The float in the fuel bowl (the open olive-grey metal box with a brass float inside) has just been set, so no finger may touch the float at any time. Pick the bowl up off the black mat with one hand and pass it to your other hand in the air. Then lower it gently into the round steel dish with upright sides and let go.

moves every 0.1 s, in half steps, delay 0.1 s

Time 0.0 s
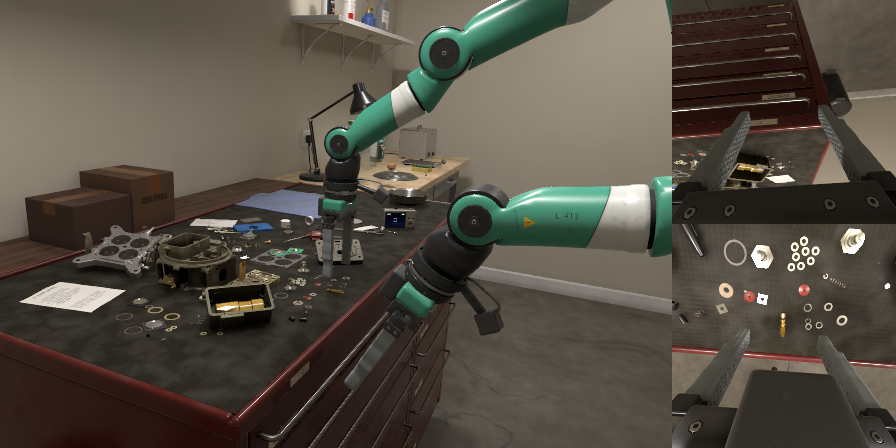C515 R499592495500600500542500591080e541488484 L507591402457588520458500409080e586520364

hold
E490501
E465505
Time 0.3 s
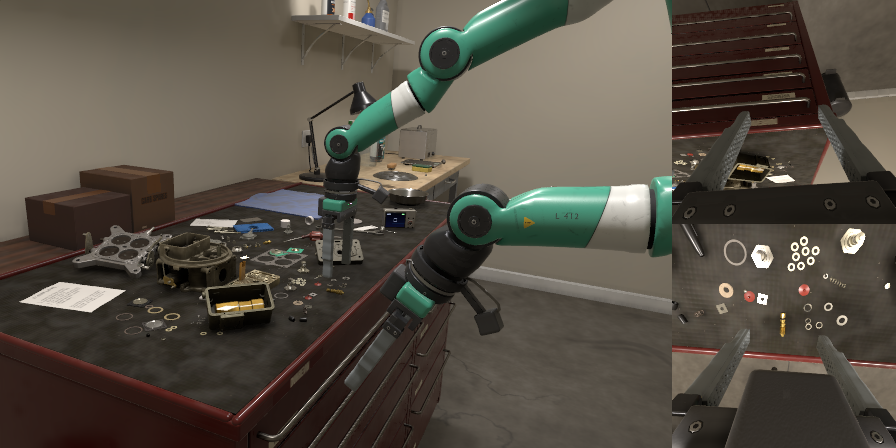C515 R499592495500600500542500591080e541488484 L507591402457588520458500409080e586520364

E432510
E401514
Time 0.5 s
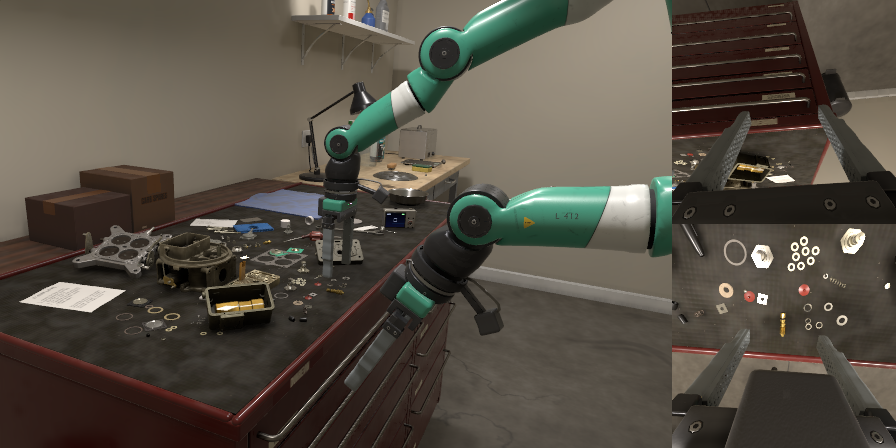C515 R499592495500600500542500591080e541488484 L507591402457588520458500409080e586520364

E382516
E381516
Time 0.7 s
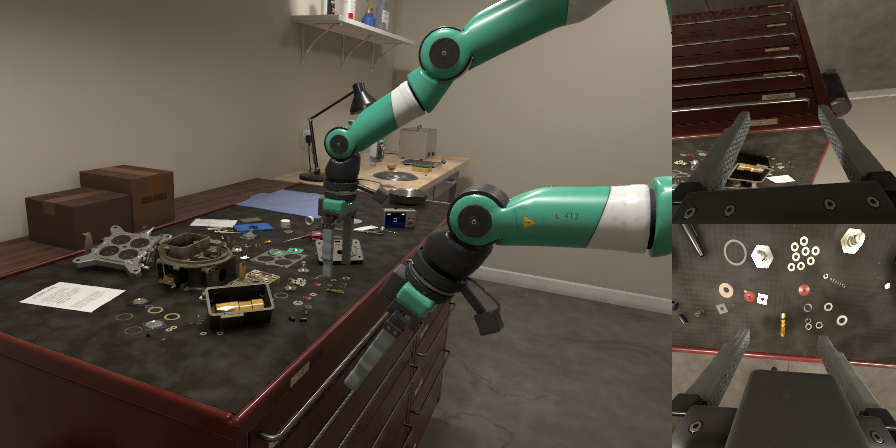C515 R499592495500600500542500591080e541488484 L507591402457588520458500409080e586520364

E399514
E432509
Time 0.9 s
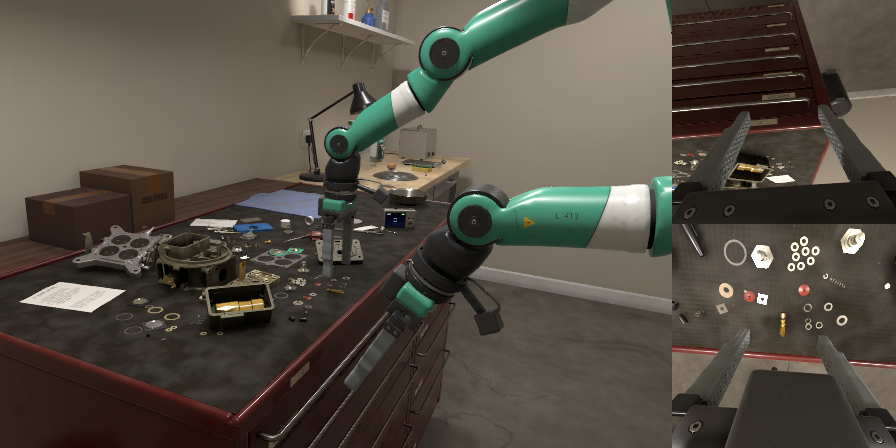C515 R499592495500600500542500591080e541488484 L507591402457588520458500409080e586520364

hold
hold
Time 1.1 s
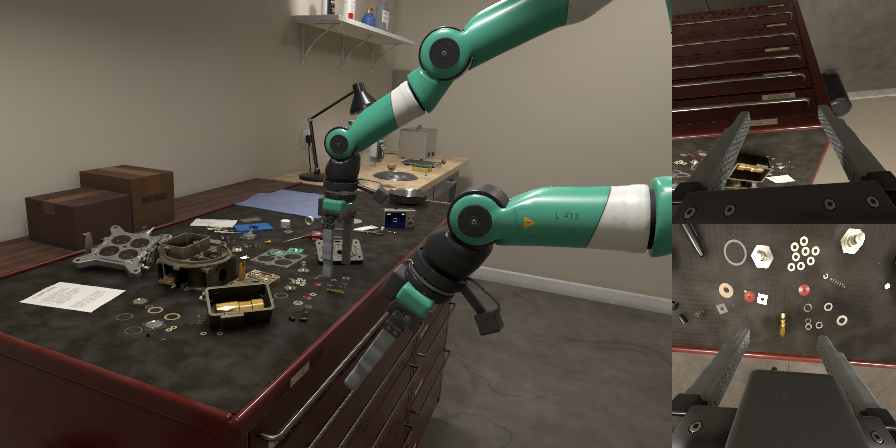C515 R499592495500600500542500591080e541488484 L507591402457588520458500409080e586520364

hold
hold
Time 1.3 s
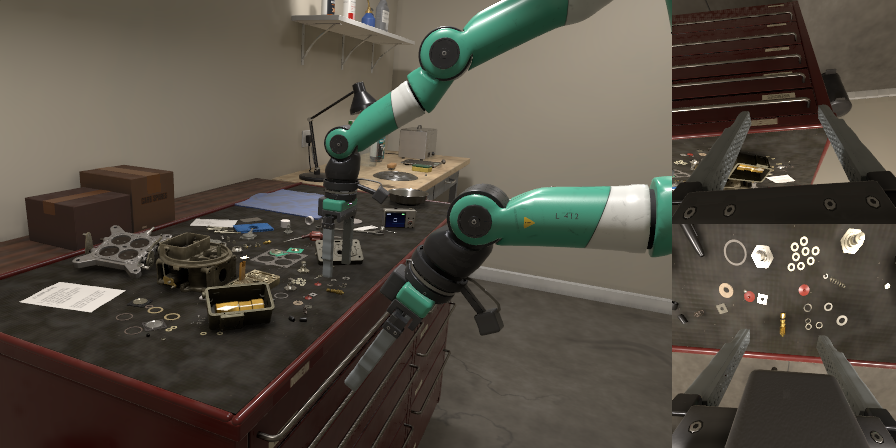C515 R499592495500600500542500591080e541488484 L507591402457588520458500409080e586520364

hold
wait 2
B501497493
